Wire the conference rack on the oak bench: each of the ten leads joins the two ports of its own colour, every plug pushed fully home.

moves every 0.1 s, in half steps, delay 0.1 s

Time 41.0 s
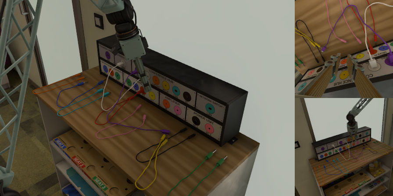C533 R497659511530595502485503599024e433506425

R535562424499536488500
R535562426499534490500
R534560431499530490500
R529556439499526490500
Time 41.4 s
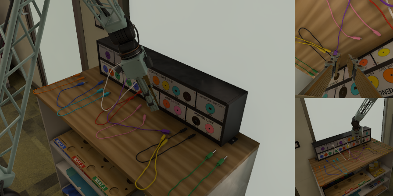C533 R505672494536593494512502599024e437508427

R518544458499522492500
R512528479499518494500
R505516491500510496500
hold
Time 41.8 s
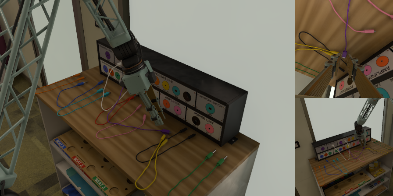C533 R509682485540591488529500596024e441511431

hold
hold
hold
hold
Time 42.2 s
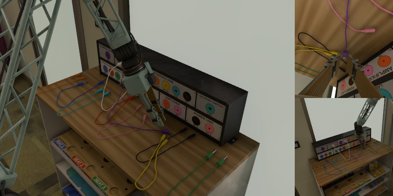C533 R510682485540591488530500595024e442512432

R502514502
R504528504
R506540503
R506544503
